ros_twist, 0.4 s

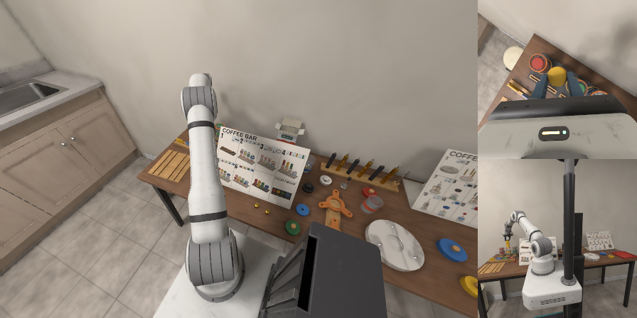R 505 -679 224, 29 -37 -88, -79 -62 0, 38. Base. Head -66 47. Camera -44 77 757, 28 -62 -73, -91 -41 0

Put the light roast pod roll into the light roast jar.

twist: {linear: {x: 0.001, y: 0.000, z: -0.148}, angular: {x: 0.00, y: 0.00, z: 0.00}}
gripper: {position: 0.000}
cmd_vel: {linear: {x: 0.000, y: 0.000}, angular: {z: 0.000}}
head: {pan: 0.00, tilt: 0.00}
